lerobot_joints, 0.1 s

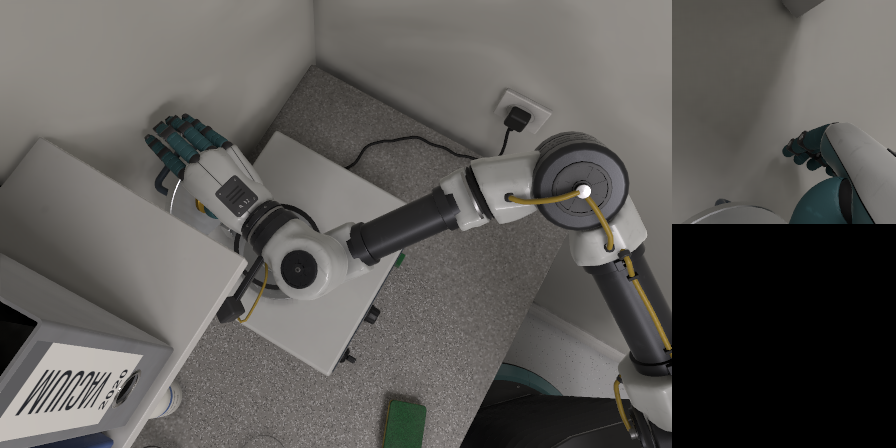R joints -22 117 95 16 -64 116, 535 -645 393, 41 -65 -65, 34 -55 76, 95, tips 16 -8 124, 21 101 125, 4 102 126, -13 103 122, -27 99 105. Torso joints 391. Camera 417 -339 1121, -7 -25 -97, -97 25 1
{"j1.pos": -21.5, "j2.pos": 117.3, "j3.pos": 95.3, "j4.pos": 16.2, "j5.pos": -64.3, "j6.pos": 116.0, "grip.pos": 99, "thumb_x.pos": 16.3, "thumb_y.pos": -8.4, "thumb_z.pos": 124.2, "index_x.pos": 21.1, "index_y.pos": 101.0, "index_z.pos": 125.4, "middle_x.pos": 3.9, "middle_y.pos": 101.9, "middle_z.pos": 125.9, "ring_x.pos": -12.6, "ring_y.pos": 102.6, "ring_z.pos": 122.2, "little_x.pos": -27.3, "little_y.pos": 98.5, "little_z.pos": 105.4, "t1.pos": 391.0}

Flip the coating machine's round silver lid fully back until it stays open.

{"j1.pos": -12.7, "j2.pos": 111.5, "j3.pos": 104.8, "j4.pos": 14.6, "j5.pos": -72.3, "j6.pos": 108.5, "grip.pos": 100, "thumb_x.pos": 15.7, "thumb_y.pos": -13.2, "thumb_z.pos": 122.6, "index_x.pos": 21.1, "index_y.pos": 106.0, "index_z.pos": 123.9, "middle_x.pos": 4.0, "middle_y.pos": 106.4, "middle_z.pos": 125.5, "ring_x.pos": -12.5, "ring_y.pos": 107.1, "ring_z.pos": 121.7, "little_x.pos": -27.5, "little_y.pos": 103.3, "little_z.pos": 103.2, "t1.pos": 391.0}
